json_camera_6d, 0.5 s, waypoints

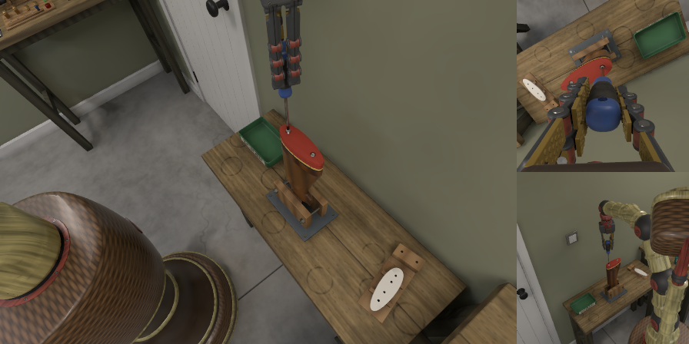R 39 -171 461, 14 50 85, -18 -84 52, 30. Base. Camera 813, -13 -50 -86
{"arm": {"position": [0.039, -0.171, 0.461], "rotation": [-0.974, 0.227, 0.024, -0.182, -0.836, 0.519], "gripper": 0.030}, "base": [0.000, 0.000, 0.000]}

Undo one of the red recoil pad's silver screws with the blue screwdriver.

{"arm": {"position": [0.039, -0.174, 0.456], "rotation": [-0.655, -0.601, 0.459, 0.742, -0.627, 0.238], "gripper": 0.000}, "base": [0.000, -0.001, 0.000]}
